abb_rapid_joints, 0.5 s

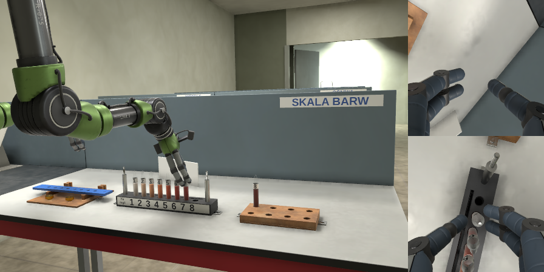R joints -19 -1 93 -3 -52 148, 533 -123 99, 20 -33 -92, -73 -68 8, 21, tips 0 -19 146, 12 18 146, -12 19 147. L joints 24 -16 111 -39 -34 -124, 465 443 166, 44 25 -87, 47 76 45, 30, tips 0 24 145, 12 -23 147, -12 -23 147. Torso joints 767. Base. Camera -157 -962 363, 67 73 -12, 73 -68 -4
T_ROB_R: MoveAbsJ [-19.2,-1.0,93.5,-2.7,-51.8,148.2], vmax, fine, tool0;
T_ROB_R: g_MoveTo 20.6;
T_ROB_R: Set_thumb [0.0,-19.3,145.8];
T_ROB_R: Set_index [11.5,18.1,146.4];
T_ROB_R: Set_middle [-11.5,18.8,146.9];
T_ROB_L: MoveAbsJ [24.1,-16.1,110.7,-39.0,-34.4,-124.2], vmax, fine, tool0;
T_ROB_L: g_MoveTo 29.9;
T_ROB_L: Set_thumb [0.0,24.1,145.5];
T_ROB_L: Set_index [11.5,-22.8,146.6];
T_ROB_L: Set_middle [-11.5,-23.1,146.6];
Set_torso [767.1];
Set_base [0.0,0.0,0.0];

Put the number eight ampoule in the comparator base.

T_ROB_R: MoveAbsJ [-11.0,1.6,103.4,2.1,-62.6,140.0], vmax, fine, tool0;
T_ROB_R: g_MoveTo 20.3;
T_ROB_R: Set_thumb [0.0,-19.2,145.9];
T_ROB_R: Set_index [11.5,17.6,146.4];
T_ROB_R: Set_middle [-11.5,18.4,146.8];
T_ROB_L: MoveAbsJ [24.0,-16.0,110.7,-39.1,-34.5,-124.2], vmax, fine, tool0;
T_ROB_L: g_MoveTo 30.5;
T_ROB_L: Set_thumb [0.0,24.4,145.5];
T_ROB_L: Set_index [11.5,-23.1,146.7];
T_ROB_L: Set_middle [-11.5,-23.5,146.7];
Set_base [0.0,0.1,0.0];
